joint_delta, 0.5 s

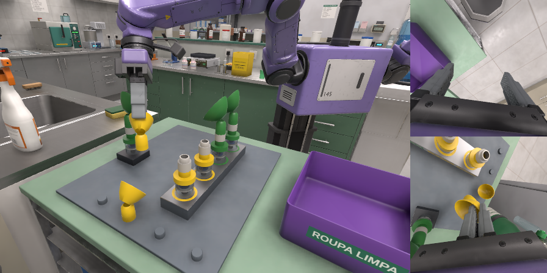R joints 138 20 -82 82 92 -91 24, 345 -711 204, 41 -4 -91, 91 -7 41, 8. L joints 152 13 56 91 1 -100 86, 423 18 282, 0 0 -100, 0 100 0, 94. Torso joints 733. Base. Camera 810 -666 371, -88 19 -44, 20 98 4

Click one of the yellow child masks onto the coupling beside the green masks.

R551450520557466413347492 L500501500501498502499500 T501 B500500500
